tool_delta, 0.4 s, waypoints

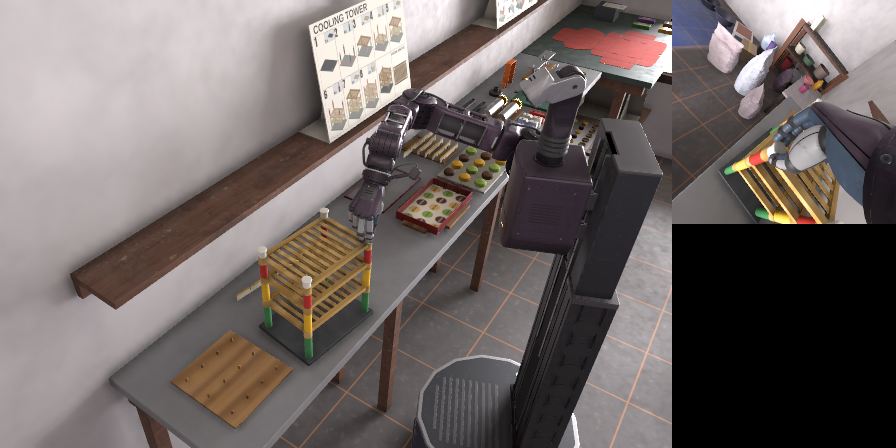R 83 829 1036, 0 100 0, -44 0 -90, 16, tips 13 24 105, 20 51 106, 5 54 106, -8 34 55, -18 33 50. Base. Camera 1090, 0 61 79, 100 -1 0

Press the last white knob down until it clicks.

R500500498500500500484t501511497i499496498m500496498r500500496l501500497 B500500500
